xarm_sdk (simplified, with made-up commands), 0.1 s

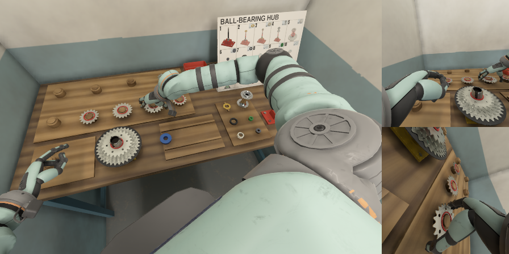R 524 -204 32, 21 -26 -94, 66 74 -6, 81, tips 14 -3 103, 19 100 99, 3 104 102. L 389 110 137, 16 -69 -70, -98 -5 -18, 0, tips 28 -65 80, 24 -92 102, 4 -34 54. Base. Camera 94 -43 578, 41 -34 -84, -58 -81 5
right.set_servo_cartesian([524.3, -203.6, 31.9, -176.2, 19.3, 139.5])
right.set_gripper_position(850)
right.move_thumb(14.4, -3.1, 103.4)
right.move_index(19.0, 100.4, 98.9)
right.move_middle(2.9, 104.0, 101.9)
left.set_servo_cartesian([388.8, 110.0, 137.0, -165.7, -43.3, -97.2])
left.set_gripper_position(0)
left.move_thumb(27.7, -65.3, 79.6)
left.move_index(23.8, -91.8, 102.4)
left.move_middle(4.5, -34.1, 53.9)
base.move(0.0, 0.0, 0.0)

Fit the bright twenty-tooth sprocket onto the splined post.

right.set_servo_cartesian([524.3, -203.7, 32.0, -176.2, 19.3, 139.5])
right.move_thumb(17.4, 2.9, 105.4)
right.move_index(19.0, 102.4, 97.9)
right.move_middle(2.9, 99.0, 103.9)
left.set_servo_cartesian([388.7, 109.8, 137.1, -165.6, -43.3, -97.2])
left.move_thumb(27.5, -65.6, 79.8)
left.move_index(24.2, -91.3, 102.5)
left.move_middle(4.4, -34.1, 53.8)
base.move(-0.1, 0.0, 0.0)
